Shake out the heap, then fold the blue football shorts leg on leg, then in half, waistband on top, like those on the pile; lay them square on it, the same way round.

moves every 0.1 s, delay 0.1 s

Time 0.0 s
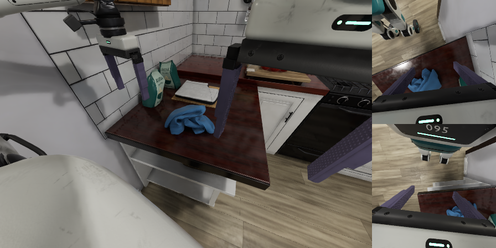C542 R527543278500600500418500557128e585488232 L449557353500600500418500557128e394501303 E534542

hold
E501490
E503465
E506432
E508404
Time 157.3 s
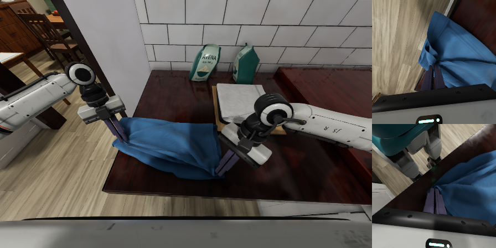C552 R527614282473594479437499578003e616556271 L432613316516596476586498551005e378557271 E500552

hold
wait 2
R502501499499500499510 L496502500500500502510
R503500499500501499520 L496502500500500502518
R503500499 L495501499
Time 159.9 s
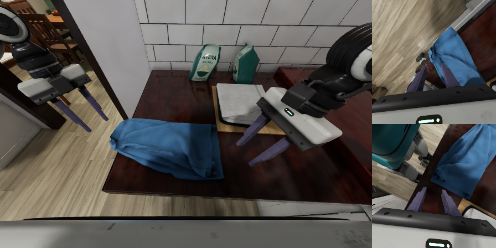C552 R540583286474596492471500596051e624540264 L423584314519597485562500579048e370542264 E500552

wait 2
B499500496
B495500484
B490500467
B486501452
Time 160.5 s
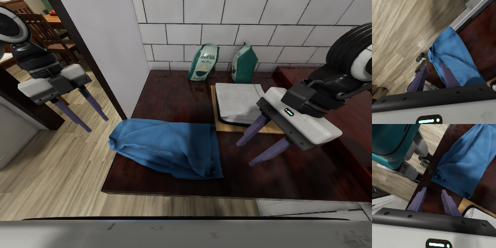C552 R540583286474596492471500596051e625540261 L423584313519597485562500579048e372542265 E500552

R501500499 L502499500 B483501442
R501500499 B481501436
B481501435
B482501439
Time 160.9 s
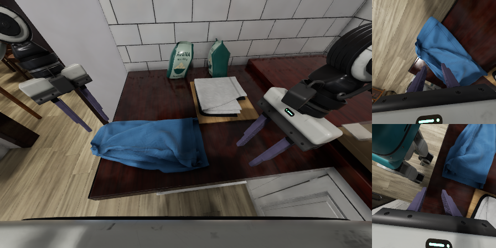C552 R540583286474596492471500596051e626540259 L423584314519597485562500579048e372542266 E500552

B485501448
B489501461
R499500501 B493500477
L499501500
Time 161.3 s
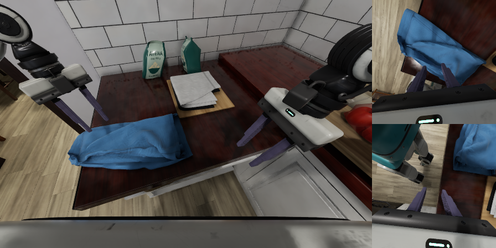C552 R540583286473596492471500596051e624540263 L423584314519597485562500579048e371542265 E500552

R499500501 L498500500
hold
L500500500
hold
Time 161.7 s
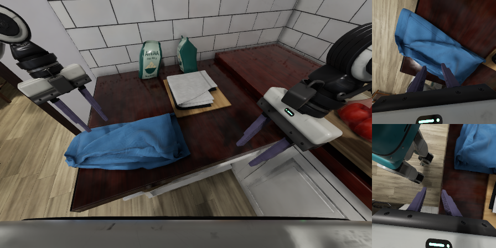C552 R540583286474596492471500596051e624540264 L423584314519597485562500579048e370542264 E500552

hold
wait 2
L500500500500499500500
L500502499499496500500
L499503498499493500500
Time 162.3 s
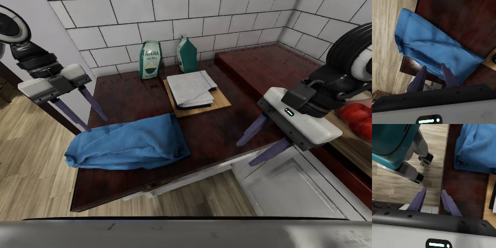C552 R540583286474596492471500596051e624540264 L423584314519597485561500579048e370542264 E500552

L499504498498490501500e499507497
L499506498498488501500e500509498
L499508497497485501500e498511494
L498508496497481501500e498511493
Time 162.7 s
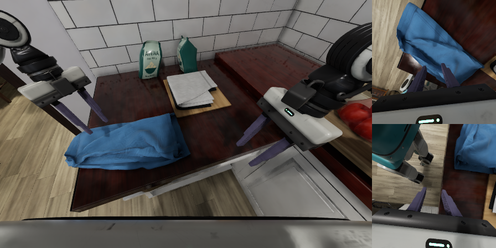C552 R540583286474596492471500596051e624540264 L422586313521597486547503588048e370546262 E500552

L497509495496479502500e497511491
L496509495495476502500e497509491
L495510494495474502500e497511489
L494510493495472503500e497512488
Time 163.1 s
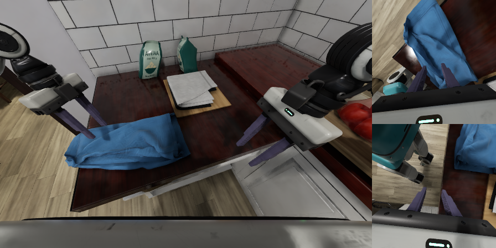C552 R540583286474596492471500596051e624540264 L421590310523596487514510599048e368550257 E500552

L492511493494469503500e497511487
L491511493494467504500e496510485
L490510492494466504500e496509484
L489510491494465504500e496508483
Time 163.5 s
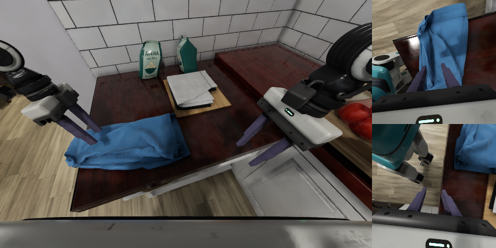C552 R540583286474596492471500596051e624540264 L417595307523597490466517592048e366555251 E500552

L487510491493464505500e496507483
L486509491494463505500e497506483
L486508490494462505500e497505482
L485507490494462506500e497503484
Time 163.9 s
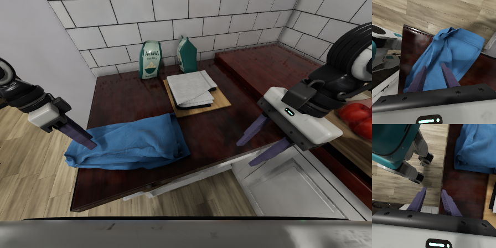C552 R540583286474596492471500596051e624540264 L411599303521598494421520558048e365557243 E500552

L484506491495463506500e497501484
L484505491496463506500e497500484
L484504490497464506500e497499484
L485503491497466506500e497498486
